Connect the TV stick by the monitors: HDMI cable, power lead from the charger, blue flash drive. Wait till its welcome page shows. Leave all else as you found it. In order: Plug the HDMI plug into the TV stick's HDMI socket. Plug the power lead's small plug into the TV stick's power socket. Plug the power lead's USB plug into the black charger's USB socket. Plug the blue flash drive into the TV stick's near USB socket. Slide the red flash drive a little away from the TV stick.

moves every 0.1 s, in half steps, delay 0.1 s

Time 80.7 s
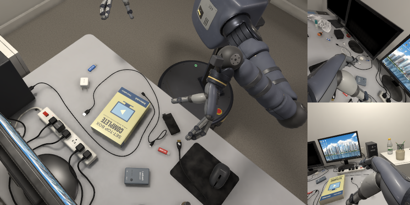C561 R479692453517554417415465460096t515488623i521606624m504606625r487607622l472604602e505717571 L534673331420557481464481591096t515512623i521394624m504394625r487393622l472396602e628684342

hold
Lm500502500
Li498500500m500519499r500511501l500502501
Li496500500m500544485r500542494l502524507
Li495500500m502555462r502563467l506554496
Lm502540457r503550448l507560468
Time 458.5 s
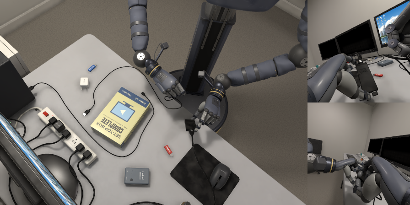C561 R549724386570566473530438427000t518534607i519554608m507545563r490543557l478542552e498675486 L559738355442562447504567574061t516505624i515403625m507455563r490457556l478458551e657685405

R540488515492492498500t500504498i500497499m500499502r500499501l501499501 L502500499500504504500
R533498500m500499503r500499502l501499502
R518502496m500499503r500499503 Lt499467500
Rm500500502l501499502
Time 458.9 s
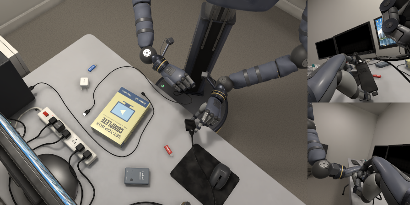C561 R556721389572564472533434432000t518534607i519554609m507544565r490542558l478541552e500676487 L559738355439560449504567574061t516505624i515403625m507455563r490457556l478458551e657684404

hold
hold
R496500500
R473502498503502501500
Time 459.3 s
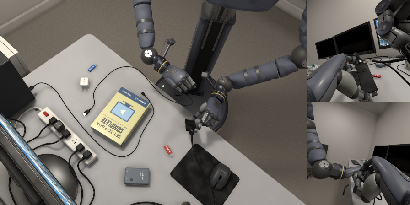C561 R557721388572564473533434432000t518534607i519554609m507544567r490542560l479540554e500676486 L559738355439560449504567574061t514505624i515403625m507455563r490457556l478458551e657684404

R451506493507506500500
R448520474512510497500
R457534454517514497500
R460538445521518496500e490514457
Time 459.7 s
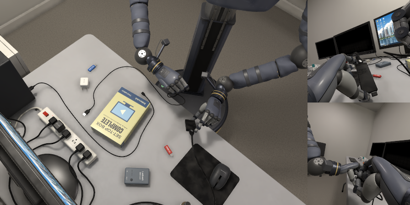C561 R547725384571565473528439426000t518534607i519554609m507544567r490542560l479540554e498677483 L559738355439560448504567574061t514505624i515403625m507455563r490457556l478458551e657684404

R465540444521518496500e488512455
R470542445521518496500i501496498e493514455 Lt502467501
R481544443523520495500t501505497e497516454
R497546443524522497500t501506497i501495497m500500499r500500499l500501499
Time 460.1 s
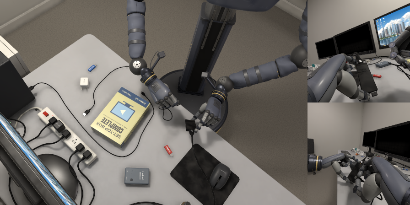C561 R540734372570567474515451414000t518534607i519554609m507544567r490542560l479540554e496680472 L559738355439560449504567574061t514505624i515403625m507455563r490457556l478458551e657684404

R512546443524522497500m500500498r500501498l500501498
R518544446524520497500t501507496m500500497r500501497
R521538451521518496500m500501498l500501498
R525522468513514499500m500501498
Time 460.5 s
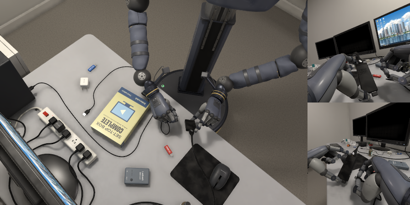C561 R543744360569569476500468405000t518534607i519554609m507544564r490543557l478541552e498684461 L559738355439560449504567574061t515505624i515403625m507455563r490457556l478458551e657684404

R526508486507506500500r500501499
R517502497t501506497
R506500501t500504497i500497498m500500501
Rt500504498m500499503r500499502l501499502
